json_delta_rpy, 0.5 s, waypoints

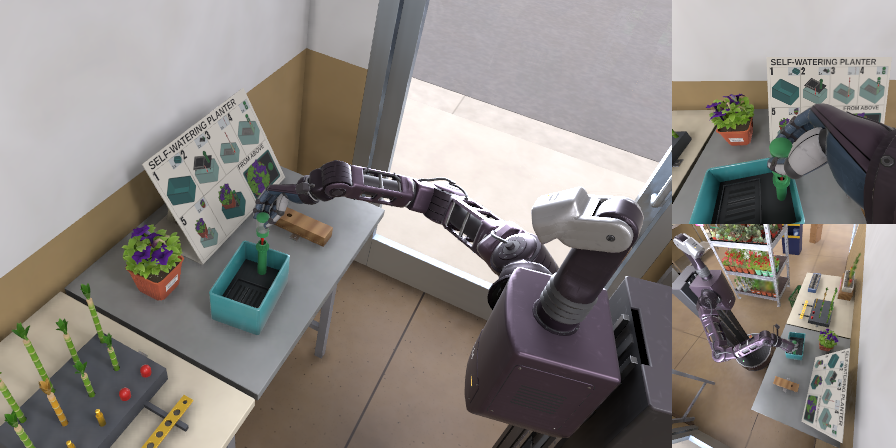R 602 -288 221, 36 52 -78, 83 -56 0, 22, tips 13 21 105, 18 55 105, 3 56 105, -10 50 103, -23 51 92. Base. Camera 315 554 1084, 10 -71 -69, -96 -24 11

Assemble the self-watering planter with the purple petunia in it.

{"arm": {"position": {"x": 2.9, "y": -2.7, "z": -17.3}, "rotation": {"roll": 0.6, "pitch": 2.4, "yaw": -0.4}, "grip": 0.09, "thumb": {"thumb_x": -0.4, "thumb_y": 7.0, "thumb_z": -1.5}, "index": {"index_x": -0.2, "index_y": -3.5, "index_z": -0.7}, "middle": {"middle_x": 0.1, "middle_y": -3.1, "middle_z": -0.9}, "ring": {"ring_x": 0.0, "ring_y": -0.2, "ring_z": 0.0}, "little": {"little_x": 0.1, "little_y": 0.0, "little_z": 0.0}}, "base": {"forward": 0.1, "left": -0.2, "turn_left": 0.0}}
